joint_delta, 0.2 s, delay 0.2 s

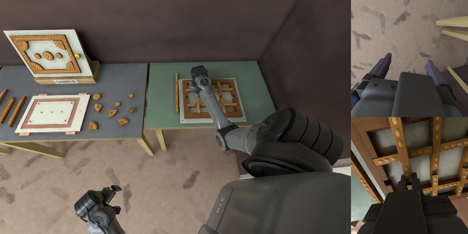R joints 6 12 38 88 4 -101 14, 360 -579 869, -7 -6 -100, -83 -55 10, 17. L joints 1 0 -12 95 2 -96 10, 431 168 827, 0 0 -100, 0 -100 0, 94. Torso joints 525. Base. Head -58 64. Camera 193 -52 1637, 24 -37 -90, -84 -54 0

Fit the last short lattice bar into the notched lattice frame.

R498496497500504508506483 L501500500500500500500500 B500500500
